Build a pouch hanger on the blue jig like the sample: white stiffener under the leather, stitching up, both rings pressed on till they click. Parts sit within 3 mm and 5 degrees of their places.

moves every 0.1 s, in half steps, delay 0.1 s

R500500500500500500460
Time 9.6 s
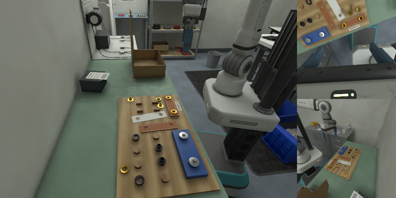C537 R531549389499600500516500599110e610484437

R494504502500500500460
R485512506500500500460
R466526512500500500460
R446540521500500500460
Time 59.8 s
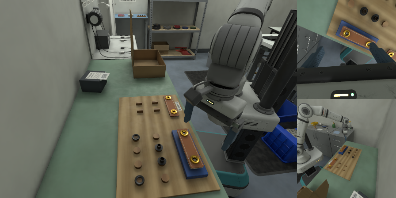C537 R537584320500600500437500578110e584499394

done
